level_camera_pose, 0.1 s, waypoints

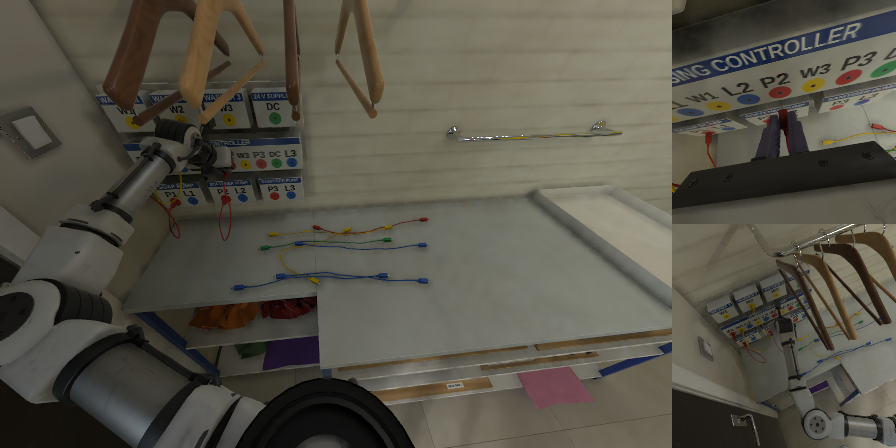R -342 335 623, -7 71 70, 99 -1 11, 12. Base. Camera 608, 0 67 74, 100 0 0
R415584406493571570599499511012 B500500500

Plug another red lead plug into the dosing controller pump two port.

R415584407493571571600500509007
